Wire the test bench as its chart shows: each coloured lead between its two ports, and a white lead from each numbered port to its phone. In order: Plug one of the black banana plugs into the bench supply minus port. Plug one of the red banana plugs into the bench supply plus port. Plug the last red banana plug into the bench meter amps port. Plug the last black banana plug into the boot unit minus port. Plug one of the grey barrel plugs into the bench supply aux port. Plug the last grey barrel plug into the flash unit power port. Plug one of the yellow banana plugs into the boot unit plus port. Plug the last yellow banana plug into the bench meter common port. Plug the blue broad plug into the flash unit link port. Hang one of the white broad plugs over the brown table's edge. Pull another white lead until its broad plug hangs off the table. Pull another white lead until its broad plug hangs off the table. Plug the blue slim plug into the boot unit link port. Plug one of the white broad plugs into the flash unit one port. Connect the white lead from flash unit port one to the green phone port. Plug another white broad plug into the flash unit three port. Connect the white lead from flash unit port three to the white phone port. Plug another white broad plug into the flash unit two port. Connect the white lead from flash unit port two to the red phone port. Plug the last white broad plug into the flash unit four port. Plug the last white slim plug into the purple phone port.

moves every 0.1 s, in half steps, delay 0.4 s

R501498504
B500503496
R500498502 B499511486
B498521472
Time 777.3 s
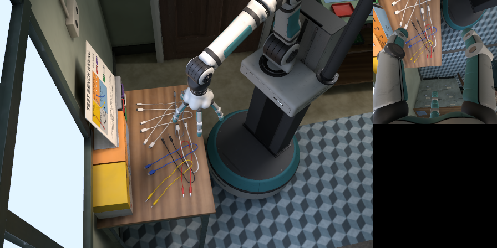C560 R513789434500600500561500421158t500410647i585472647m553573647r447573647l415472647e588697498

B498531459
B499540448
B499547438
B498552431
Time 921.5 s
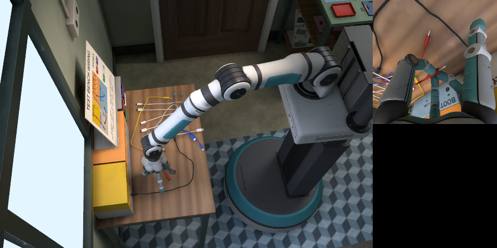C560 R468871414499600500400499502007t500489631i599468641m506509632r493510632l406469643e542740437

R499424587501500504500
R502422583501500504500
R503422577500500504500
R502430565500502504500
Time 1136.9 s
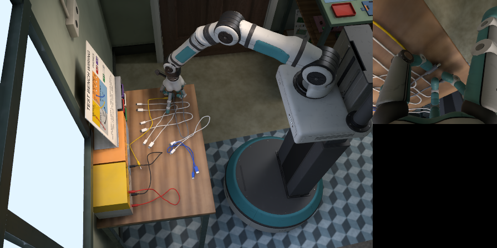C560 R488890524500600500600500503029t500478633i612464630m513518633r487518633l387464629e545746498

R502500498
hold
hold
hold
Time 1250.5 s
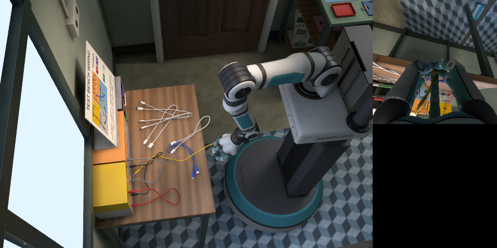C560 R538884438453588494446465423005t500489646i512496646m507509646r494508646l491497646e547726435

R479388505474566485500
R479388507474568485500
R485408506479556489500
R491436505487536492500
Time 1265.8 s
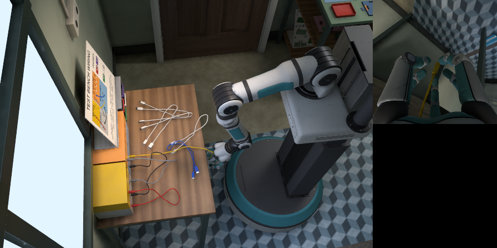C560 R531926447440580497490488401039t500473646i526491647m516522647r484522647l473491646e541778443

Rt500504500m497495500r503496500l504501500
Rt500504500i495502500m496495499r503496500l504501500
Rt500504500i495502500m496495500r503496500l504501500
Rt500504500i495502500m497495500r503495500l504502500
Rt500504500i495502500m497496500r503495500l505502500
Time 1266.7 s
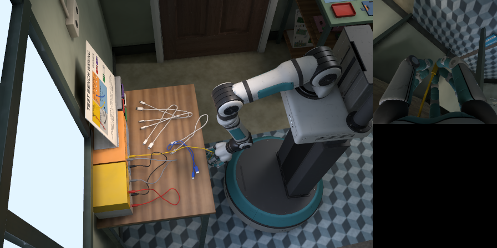C560 R532926447440580497490488401020t500481646i517495647m510514647r489515647l481494647e541779442

Rt500505500i494502499m496495499r504495499l505502499
Rt500505500i499501499m495494501r501499499l501501499
Rt500501499i497502498m497496499r502497498l503501498
Rt500505496i490504494m494492493r506492494l509503495
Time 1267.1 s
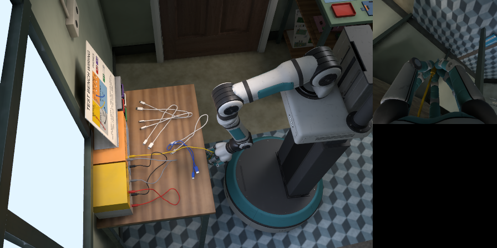C560 R532926447440580497490488401011t500485646i513495647m507510647r492511647l485495647e541779442

Rt500509493i484505490m490486486r511486489l516505491
Rt500513492i481507487m488483484r513483487l519507488
Rt500512493m489483486l518507489
R502496502i483506489r511485489
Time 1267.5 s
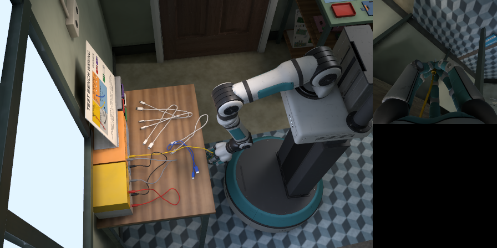C560 R532926447440580497490488401008t500487647i511496647m505508649r492510647l487495647e541779442

R504484502498504500500
R504468500494508499500l517507489
R506438501490516499500
R508408501484524498500
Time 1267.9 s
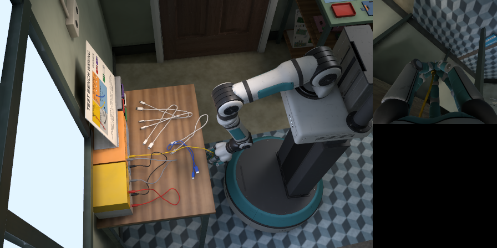C560 R532926447440580497490488401005t500488645i509497646m505507647r494509646l488496646e541779442

R512388501480528500500
R512378501478530499500i482506488r511484488l518506488
R510374501471538502500
R508378497463548505500
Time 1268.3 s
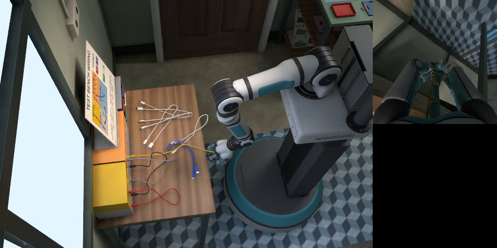C560 R533916447440580498480483403005t500488645i509497646m505507647r494509646l488496646e540772441

R501398490453560508500
R492422483442570509500
R487444478434574510500
R487456478432574510500
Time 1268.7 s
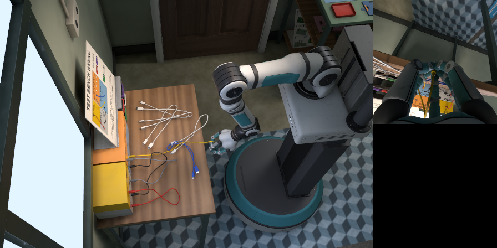C560 R536889447440580498457465417005t500488646i509497646m505507647r494508646l488496646e540747440

R485460478430572509500
R485460478428570509500
R486462480426568509500
R487462478426568509500
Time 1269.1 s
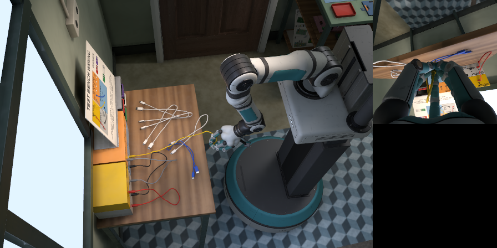C560 R533873442433574497428434480005t500488646i509497646m505507647r494508646l488496646e546729434

R487462478425566507500
R485462478423562506500
R484464480421560506500
R481464477420560508500
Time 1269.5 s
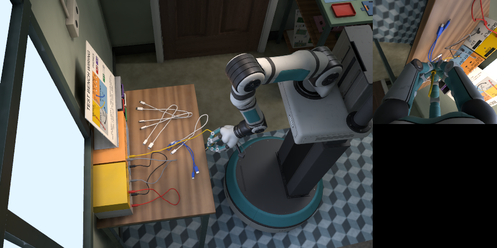C560 R530865438427569495437437545005t500488646i509497646m505507647r494508646l488496646e549725431

R467466472422556508500
R450470464426548511500
R432480461444534511500
R420492462466518512500
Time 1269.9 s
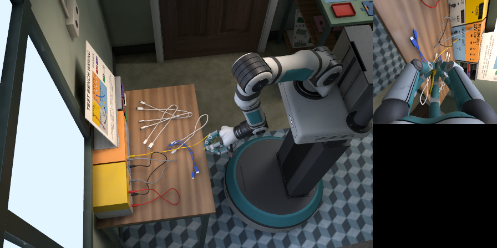C560 R525856432421561492478484596005t500488646i509497646m505507647r494508646l488496646e554719426

R412500463484508512500
R412504463495502511500
R414506463499500510500
R414506465501500510500
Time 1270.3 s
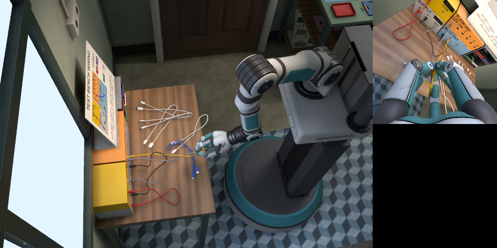C560 R513852424415552490503523597005t500488646i509497646m505507647r494508646l488496646e556718424

R412506465501500512500
R412506465499498510500
R413506467499498510500
R417506470499500508500
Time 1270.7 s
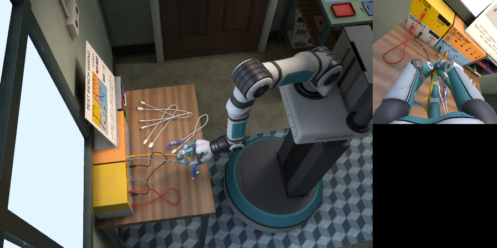C560 R491853414410543490503528596005t500488646i509497646m505507647r494508646l488496646e553725423

R426510479499500506500
R433510486
R438514492
R440514495
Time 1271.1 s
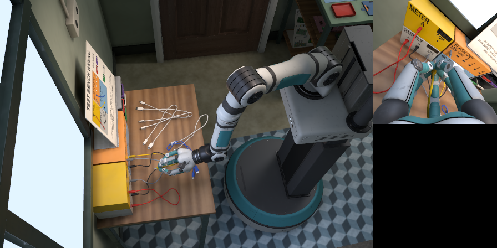C560 R474855407408537490501528596005t500488646i509497646m505507647r494508646l488496646e550731423

R450512498
R464508500
R484504500
R496498501500500502500
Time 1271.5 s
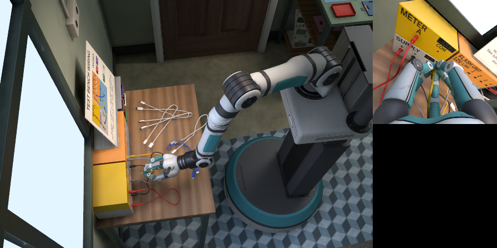C560 R458858403407535490500529596005t500488646i509497646m505507647r494508646l488496646e547739424

R502496502
hold
hold
hold
